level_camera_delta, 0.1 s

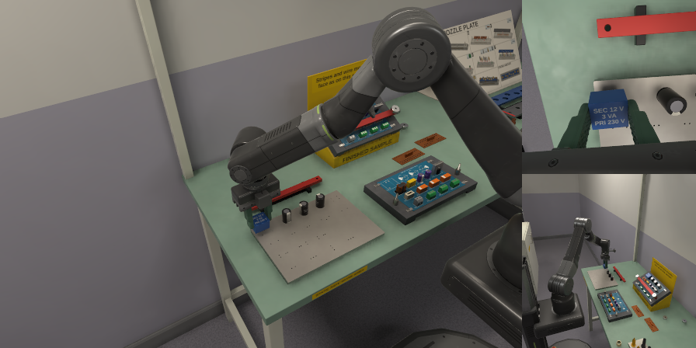R -56 648 646, 0 100 0, 88 0 48, 41. Base. Camera 693, -5 61 79, 100 8 0

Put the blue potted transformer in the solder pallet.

R503493501500500500490 B500500500
